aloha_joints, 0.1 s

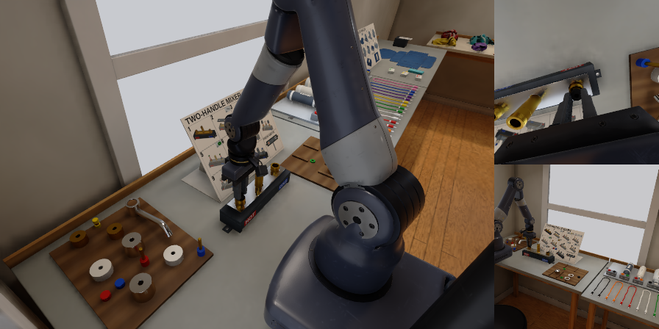R joints 13 39 112 0 29 -13, 396 -77 109, 0 0 -100, 0 100 0, 19. Torso joints 584. Base. Camera 56 388 655, 45 -65 -61, -81 -59 3
[0.225, 0.685, 1.949, -0.003, 0.505, -0.226, 0.17, 0.584, 0.000, 0.000, 0.000]

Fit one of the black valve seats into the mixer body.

[0.226, 0.691, 1.950, -0.003, 0.497, -0.227, 0.09, 0.584, 0.000, 0.000, 0.000]
